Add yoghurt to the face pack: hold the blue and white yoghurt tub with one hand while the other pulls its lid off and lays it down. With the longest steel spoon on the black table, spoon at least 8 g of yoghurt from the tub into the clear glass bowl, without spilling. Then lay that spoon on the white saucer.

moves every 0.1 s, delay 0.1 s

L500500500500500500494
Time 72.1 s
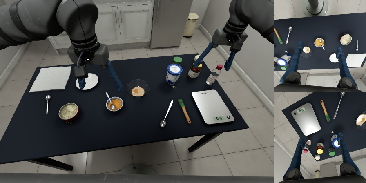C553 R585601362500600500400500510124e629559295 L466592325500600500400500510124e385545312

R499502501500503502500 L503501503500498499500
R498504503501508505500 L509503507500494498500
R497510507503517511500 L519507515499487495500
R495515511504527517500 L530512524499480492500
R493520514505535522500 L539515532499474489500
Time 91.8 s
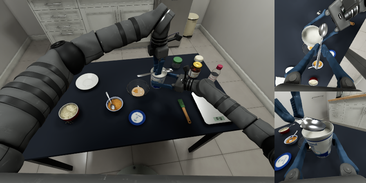C553 R527637381416523549551500586081e617610274 L527615371507600501530499405006e451560328

L518501529501489501500
L513500521502493500500
L507500512502496500500
hold
hold
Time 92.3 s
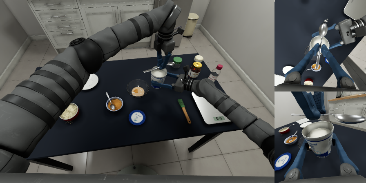C553 R526637381416523549551500586081e617610274 L532616379506600503541500409006e462557326

hold
hold
L500503500
L500507500
L500513500
L500517500
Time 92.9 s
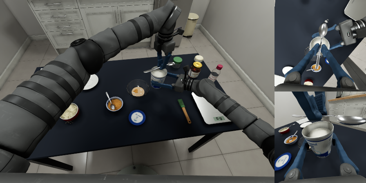C553 R527637381416523549551500586081e617610274 L532617380506600503541500409006e463558326

L500517500
L500514500
L500509500
L500506499
L500503500
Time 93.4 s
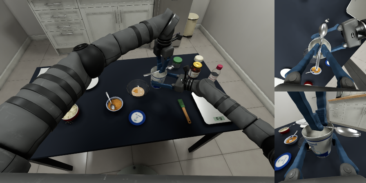C553 R526637381416523549551500586081e617610274 L532623380506600503541500409006e463561325

L500501500500500500518
hold
hold
hold
hold
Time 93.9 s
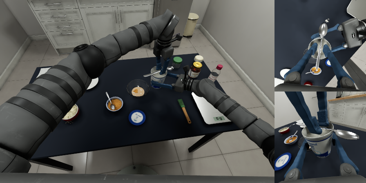C553 R527637381416523549551500586081e617610274 L532623380506600503541500409024e463562325

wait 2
L500496500
L499490500
L496482498501500498500
L492477496502500494510
L483481492505500488500
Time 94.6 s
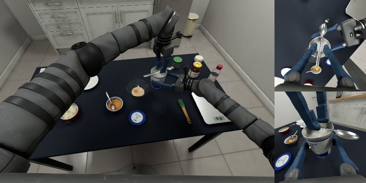C553 R526637381416523549551500586081e617610274 L531620379507600504541501409024e462560326

L474488488507500482500
L465495484509500477500
L458498481511500472500
L457499480512500471500
L462500483511500476500e424558460
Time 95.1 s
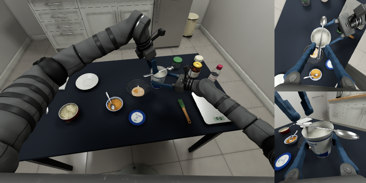C553 R527637381416523549551500586081e617610274 L519615374536592517541500409034e428573325

L474500488507500483500
L487500494
L495501498501500496500
L499500500
hold
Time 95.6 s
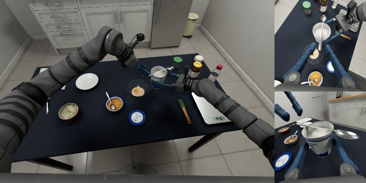C553 R527637381416523549551500586081e617610274 L510615370554581525541500409034e407590314

hold
L502503501
L504507501
L507514503
L509519504
L510520505
